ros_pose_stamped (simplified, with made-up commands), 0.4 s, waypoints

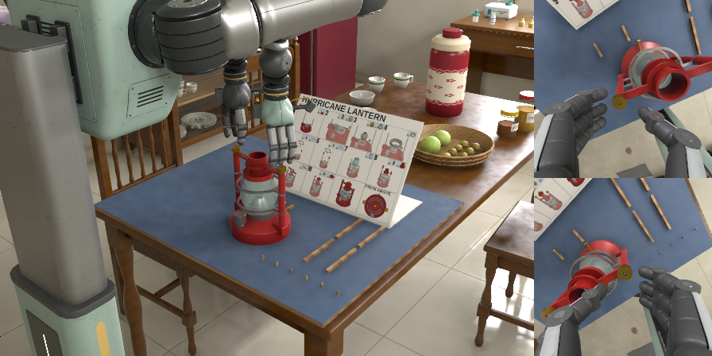R 452 -89 267, 0 0 -100, -56 -83 0, 43, tips 0 -30 145, 23 29 147, 0 30 147, -23 30 147. L 484 73 268, 0 0 -100, -55 -83 0, 42, tips 0 30 144, 23 -29 146, 0 -30 146, -23 -30 146. Base. Camera -575 -951 863, 68 59 -44, 65 -76 -3
right_pose: {position: {x: 0.4524, y: -0.0891, z: 0.2674}, orientation: {x: 0.955, y: -0.295, z: -0.001, w: 0.001}}
right_gripper: {position: 0.0427}
right_thumb: {thumb_x: 0.0000, thumb_y: -0.0302, thumb_z: 0.1449}
right_index: {index_x: 0.0230, index_y: 0.0293, index_z: 0.1468}
right_middle: {middle_x: 0.0000, middle_y: 0.0302, middle_z: 0.1467}
right_ring: {ring_x: -0.0230, ring_y: 0.0298, ring_z: 0.1465}
left_pose: {position: {x: 0.4842, y: 0.0728, z: 0.2681}, orientation: {x: 0.957, y: -0.289, z: -0.001, w: 0.000}}
left_gripper: {position: 0.0419}
left_thumb: {thumb_x: 0.0000, thumb_y: 0.0300, thumb_z: 0.1443}
left_index: {index_x: 0.0230, index_y: -0.0293, index_z: 0.1462}
left_middle: {middle_x: 0.0000, middle_y: -0.0296, middle_z: 0.1462}
left_ring: {ring_x: -0.0230, ring_y: -0.0302, ring_z: 0.1463}
base: {forward: 0.0000, left: 0.0000, turn_left: 0.000}

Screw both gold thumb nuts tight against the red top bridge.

right_pose: {position: {x: 0.4484, y: -0.0948, z: 0.2650}, orientation: {x: 0.999, y: 0.048, z: -0.001, w: 0.001}}
right_gripper: {position: 0.0402}
right_thumb: {thumb_x: 0.0000, thumb_y: -0.0299, thumb_z: 0.1445}
right_index: {index_x: 0.0230, index_y: 0.0283, index_z: 0.1468}
right_middle: {middle_x: 0.0000, middle_y: 0.0282, middle_z: 0.1467}
right_ring: {ring_x: -0.0230, ring_y: 0.0288, ring_z: 0.1465}
left_pose: {position: {x: 0.4914, y: 0.0773, z: 0.2649}, orientation: {x: 0.999, y: 0.049, z: 0.002, w: 0.000}}
left_gripper: {position: 0.0409}
left_thumb: {thumb_x: 0.0000, thumb_y: 0.0300, thumb_z: 0.1453}
left_index: {index_x: 0.0230, index_y: -0.0283, index_z: 0.1462}
left_middle: {middle_x: 0.0000, middle_y: -0.0286, middle_z: 0.1462}
left_ring: {ring_x: -0.0230, ring_y: -0.0280, ring_z: 0.1469}
base: {forward: 0.0001, left: 0.0000, turn_left: 0.000}
